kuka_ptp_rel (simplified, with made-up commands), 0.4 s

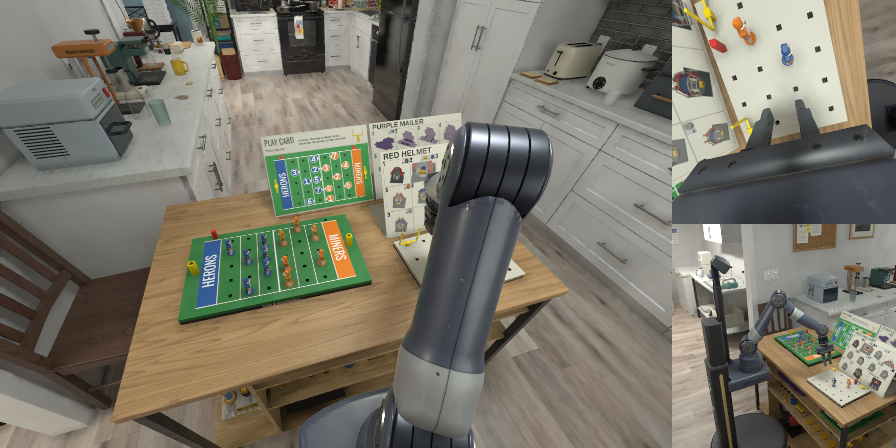R joints 30 39 84 -20 48 69, 473 -307 135, 3 -32 -95, -100 -6 -1, 34. Torso joints 476. Base. Head -14 44. Camera 21 132 726, 70 -18 -69, -25 -97 0

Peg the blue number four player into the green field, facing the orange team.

PTP_REL {A1 8.41, A2 5.13, A3 -5.85, A4 0.87, A5 -2.59, A6 -9.35}
